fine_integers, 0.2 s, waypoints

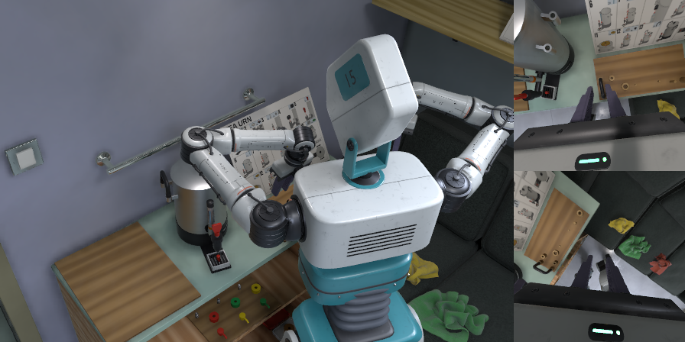R 370 -241 288, 0 0 -100, -61 -79 0, 32. L 400 94 198, 28 13 -95, 41 -91 0, 29. Base. Camera -824 520 1384, 73 -21 -65, -26 -97 1
36963,-24100,28848,-29744,10101,-1,3245,40036,9433,19827,-29654,-6427,-4754,2939,0,0,0

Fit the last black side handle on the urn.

36971,-24092,28851,-29814,10124,31,3245,39732,8571,11534,-29463,-7022,-4701,2939,17,5,5
